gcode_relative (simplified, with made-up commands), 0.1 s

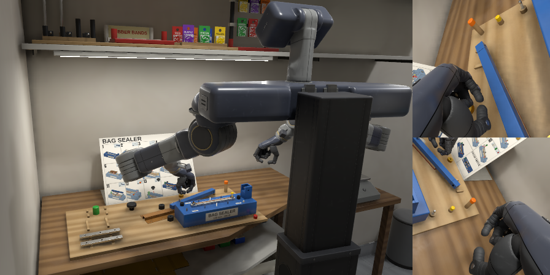R 543 -199 179, 0 0 -100, 71 71 0, 10, tips 17 30 107, 18 65 108, 7 44 74, -10 40 66, -22 39 60. L 591 151 53, 5 3 -100, -53 85 0, 0, tips 18 -37 107, 19 -57 108, 7 -44 75, -10 -40 66, -22 -39 59. Base. Camera -736 491 657, 92 -30 -25, -30 -95 3

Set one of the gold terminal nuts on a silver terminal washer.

T1 G91 G1 X0.0 Y0.0 Z0.0 A0.0 B0.0 C0.0 S10.0
T2 G91 G1 X12.8 Y0.9 Z-3.2 A-0.4 B0.5 C3.8 S0.0
